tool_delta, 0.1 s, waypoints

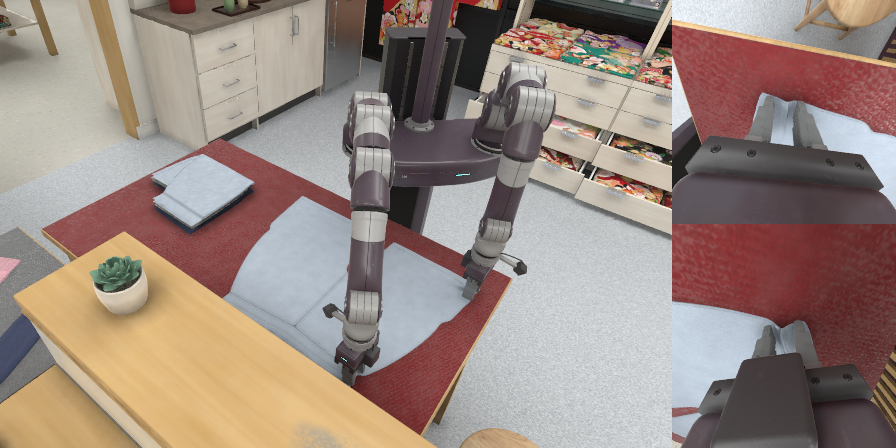R 87 892 540, 0 100 -1, -60 -1 -80, 29. L 409 893 792, 0 100 1, -60 1 -80, 29. Base. Camera 907, 3 65 76, 100 -5 0

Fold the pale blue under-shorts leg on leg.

R499497504501500501498 L500502502500501500498 B501500501
